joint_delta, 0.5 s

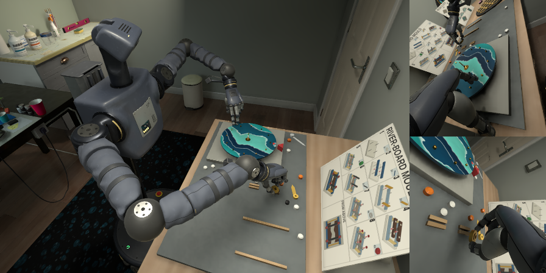R joints 85 35 -90 90 76 -41 -14, 645 -59 57, 35 -4 -94, 36 93 10, 12, tips 14 28 124, 16 66 125, 7 45 65, -10 42 58, -22 41 52. L joints 39 97 -45 126 115 -46 -39, 399 299 78, 5 -7 -100, -52 85 -9, 96, tips 15 12 123, 24 -105 125, 6 -106 125, -10 -40 66, -21 -39 60. Torso joints 637. Base. Camera 609 -623 742, -28 72 -64, 95 32 -5

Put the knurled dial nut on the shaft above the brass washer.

R471527558446724422412488t500504499i500495499m500500502r500499501l501499501 Lt500499501i500500500m500500500r500500500l500500500 B500500500
